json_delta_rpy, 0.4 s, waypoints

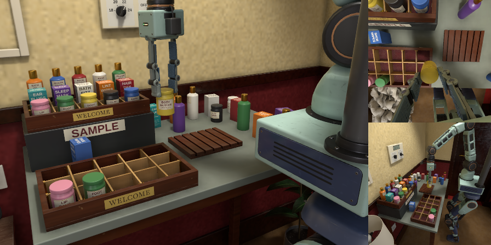R 388 213 1021, 1 -1 -100, 28 -96 1, 44. Base. Camera -311 536 1192, 83 -45 -33, -48 -88 -2

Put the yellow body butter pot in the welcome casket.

{"arm": {"position": {"x": -57.8, "y": 99.2, "z": -34.7}, "rotation": {"roll": 0.3, "pitch": 0.2, "yaw": 12.2}, "grip": 0.29}, "base": {"forward": -0.1, "left": -0.1, "turn_left": 0.0}}
